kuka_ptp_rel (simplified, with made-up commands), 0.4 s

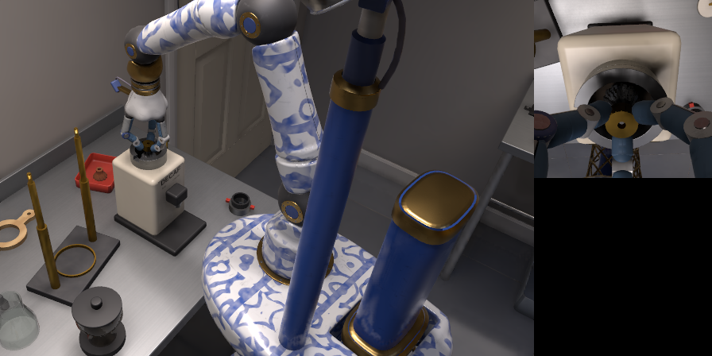R joints -5 18 1 109 -1 53 119, 476 41 254, 0 -1 -100, -38 -92 1, 19, tips 0 -19 146, 15 8 145, -15 8 146. Torso joints 582. Base. Camera -325 656 1073, 44 -60 -67, -74 -67 11

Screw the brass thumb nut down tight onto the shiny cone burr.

PTP_REL {A1 -6.27, A2 0.12, A3 -7.45, A4 -0.01, A5 3.09, A6 0.29, A7 38.44}
GRIP(4.4)
SET_index({index_x -0.5, index_y 1.3, index_z 0.8})
